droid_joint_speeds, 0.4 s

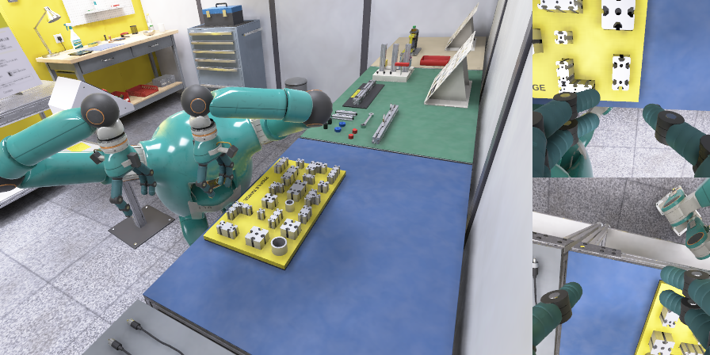R joints 156 89 -74 122 -48 108 112, 356 -218 211, 0 1 -100, -79 62 0, 67, tips 0 -43 146, 12 41 147, -12 41 147. L joints 149 43 -65 103 -59 104 45, 374 -21 190, 0 0 -100, 59 -81 0, 37, tips 0 27 146, 12 -26 147, -12 -27 147. Torso joints 256. Base. Camera 1081 -128 655, -79 27 -55, 39 91 -11

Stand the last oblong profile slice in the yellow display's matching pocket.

[0.00, 0.00, 0.00, 0.00, 0.00, 0.00, 0.00, 0.46, 0.000, 0.000, 0.000, 0.000, 0.000, 0.000, 0.000, 0.000, 0.000, 0.04, -0.01, 0.02, -0.07, 0.03, 0.05, -0.02, 0.71, 0.000, 0.000, 0.000, 0.000, 0.000, 0.000, 0.000, 0.000, 0.000, 0.000, 0.000, 0.000, 0.000]
